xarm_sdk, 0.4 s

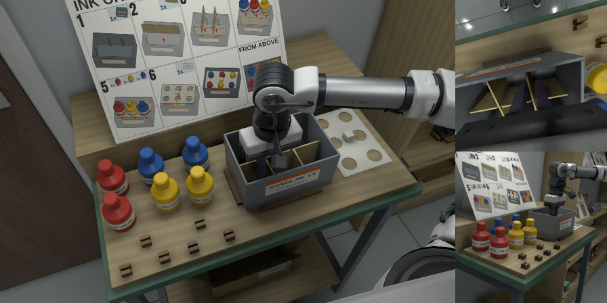R 618 61 83, -1 0 -100, -13 99 0, 18. Camera 199 205 716, 60 -9 -79, -20 -98 -5
arm.set_servo_cartesian([618.4, 61.5, 83.3, 180.0, -0.4, -172.5])
arm.set_gripper_position(139)

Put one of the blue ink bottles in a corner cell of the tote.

arm.set_servo_cartesian([618.8, 61.8, 93.8, 180.0, -0.3, -172.5])
